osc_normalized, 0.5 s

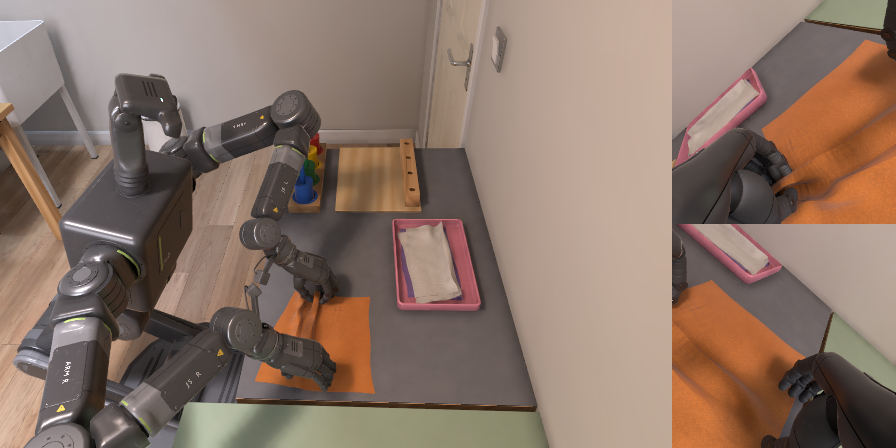R 473 -234 30, 0 3 -100, 98 19 1, 53, tips 15 13 125, 21 81 126, 4 81 125, -13 81 122, -28 84 109. L 455 -29 14, 1 1 -100, -100 -6 -2, 16, tips 16 -37 121, 20 -65 124, 4 -72 125, -13 -68 122, -28 -70 110. Base. Camera 633 -726 891, -12 73 -67, 99 14 -4

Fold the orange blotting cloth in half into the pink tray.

[0.000, 0.000, 0.000, 0.000, 0.000, 0.000, -0.11, 0.000, 0.000, 0.000, 0.000, 0.000, 0.000, 0.000, 0.000, 0.000, 0.000, 0.000, 0.000, 0.000, 0.000, 0.000, 0.000, 0.000, 0.000, 0.000, 0.000, 0.000, -0.13, -0.005, 0.141, 0.011, 0.004, -0.089, 0.010, 0.000, -0.093, 0.006, 0.000, -0.088, 0.000, 0.004, -0.089, 0.001, 0.000, 0.000, 0.000]
